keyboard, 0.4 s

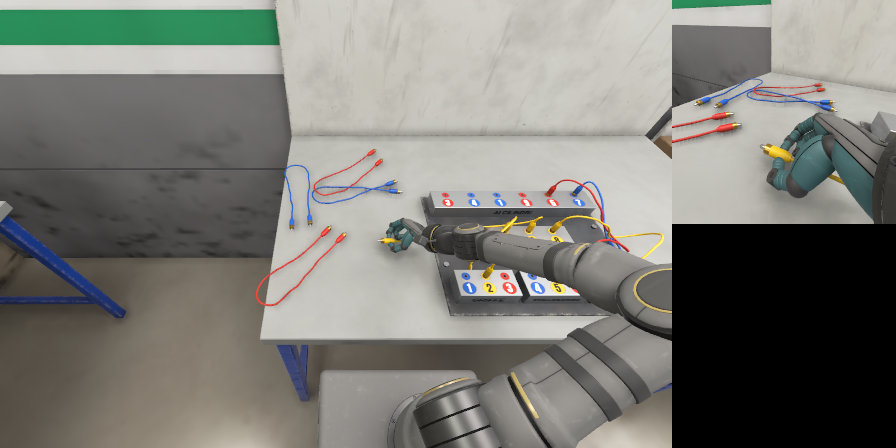R 132 627 465, -65 76 -3, -6 -1 100, 4, tips 15 26 90, 16 48 91, 5 37 59. Base. Head 0 50. Camera 651, 0 77 64, 100 0 0

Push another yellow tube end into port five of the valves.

> r26 x4 middle 0 1 -2
